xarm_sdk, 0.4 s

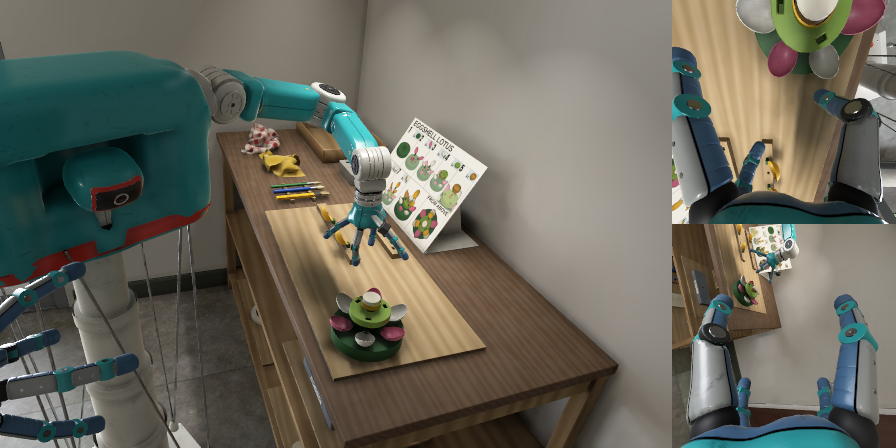R 490 -176 429, -7 97 -24, 92 15 37, 126, tips 0 -73 123, 72 0 123, 0 72 123, -72 0 123. L 295 477 161, 4 2 -100, 34 -94 0, 78, tips 0 49 123, 96 0 108, 0 -42 123, -96 0 109. Base. Camera 863 -262 769, -58 64 -51, 71 70 8
right.set_servo_cartesian([490.4, -176.2, 428.7, 123.5, -63.9, 153.2])
right.set_gripper_position(850)
right.move_thumb(0.0, -72.6, 123.2)
right.move_index(72.4, 0.0, 123.3)
right.move_middle(0.0, 72.4, 123.3)
right.move_ring(-72.4, 0.0, 123.3)
left.set_servo_cartesian([295.5, 476.7, 161.0, -179.7, -2.4, 19.6])
left.set_gripper_position(526)
left.move_thumb(0.0, 49.2, 123.5)
left.move_index(96.4, 0.0, 108.0)
left.move_middle(0.0, -42.2, 123.5)
left.move_ring(-95.7, 0.0, 108.7)
base.move(0.0, 0.0, 0.0)

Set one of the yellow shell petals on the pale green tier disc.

right.set_servo_cartesian([490.2, -176.2, 428.9, 123.5, -63.8, 153.1])
left.set_servo_cartesian([224.7, 535.1, 157.5, -179.7, -4.6, 40.2])
left.set_gripper_position(339)
left.move_thumb(0.0, 33.1, 123.5)
left.move_index(96.4, 0.0, 107.9)
left.move_middle(0.0, -29.4, 123.6)
left.move_ring(-96.0, 0.0, 108.5)
base.move(0.2, 0.1, 0.0)
